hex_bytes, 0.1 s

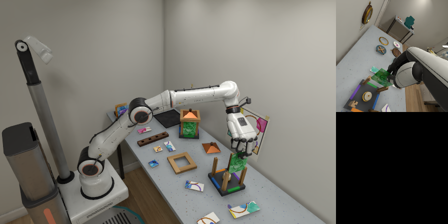R 352 642 723, 0 100 -5, 34 -5 -94, 0, tips 21 57 176, 34 76 178, 9 76 178, -15 61 79, -31 60 72. Base. Camera 903, 1 51 86, 100 -2 0

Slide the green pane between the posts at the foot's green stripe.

7FD7FD835800800800FFF800800800800800800800800800800800800800800800800800800
